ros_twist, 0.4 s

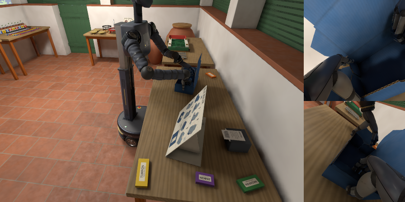R 509 -98 53, 0 10 -99, 2 99 10, 45, tips 15 17 124, 21 77 125, 4 78 125, -12 75 122, -27 78 109. L 494 113 74, 16 1 -99, -99 -3 -16, 96, tips 15 17 120, 21 -108 123, 4 -112 123, -12 -112 119, -28 -110 99. Base. Camera 666 -1380 780, -28 77 -57, 94 34 0

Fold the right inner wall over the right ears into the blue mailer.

right_twist: {linear: {x: 0.001, y: -0.009, z: -0.029}, angular: {x: -0.47, y: 0.02, z: 0.00}}
right_gripper: {position: 0.030}
right_thumb: {thumb_x: 0.000, thumb_y: 0.016, thumb_z: -0.003}
right_index: {index_x: 0.000, index_y: -0.012, index_z: -0.001}
right_middle: {middle_x: 0.000, middle_y: -0.011, middle_z: -0.001}
right_ring: {ring_x: 0.000, ring_y: -0.010, ring_z: 0.000}
right_little: {little_x: 0.000, little_y: -0.008, little_z: 0.000}
left_twist: {linear: {x: 0.000, y: 0.000, z: 0.000}, angular: {x: 0.00, y: 0.00, z: 0.00}}
left_gripper: {position: 0.095}
left_thumb: {thumb_x: 0.000, thumb_y: 0.000, thumb_z: 0.000}
left_index: {index_x: 0.000, index_y: 0.000, index_z: 0.000}
left_middle: {middle_x: 0.000, middle_y: 0.000, middle_z: 0.000}
left_ring: {ring_x: 0.000, ring_y: 0.000, ring_z: 0.000}
left_little: {little_x: 0.000, little_y: 0.000, little_z: 0.000}
cmd_vel: {linear: {x: 0.000, y: 0.000}, angular: {z: 0.000}}
